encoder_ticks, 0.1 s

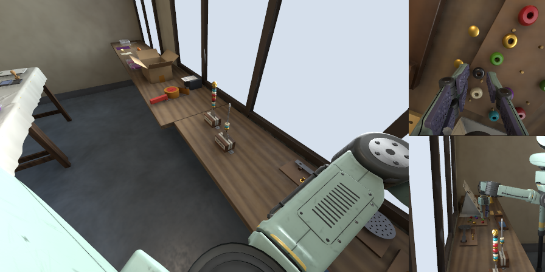R joints 20 103 94 100 77 83 -26, 398 -482 823, -1 0 -100, 100 -5 -1, 29. Torso joints 603. Base. Camera 227 42 1338, 64 36 -68, 49 -87 0
2276,3222,3122,3184,2922,2998,1758,29,603,0,0,2048

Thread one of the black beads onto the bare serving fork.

2276,3217,3135,3190,2940,2987,1751,29,602,0,0,2048
